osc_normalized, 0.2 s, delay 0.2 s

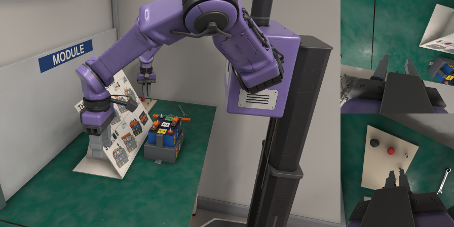R 519 -418 869, 0 0 -100, -90 -44 0, 14. L 467 337 1013, 0 0 -100, -3 -100 0, 46. Base. Camera 195 943 1435, 12 -89 -44, -99 -15 3

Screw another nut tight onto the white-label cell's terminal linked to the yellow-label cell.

[-0.046, 0.049, -0.080, 0.000, 0.000, -0.020, 0.51, 0.000, 0.000, 0.000, 0.000, 0.000, 0.000, 0.03, 0.000, 0.000, 0.000]
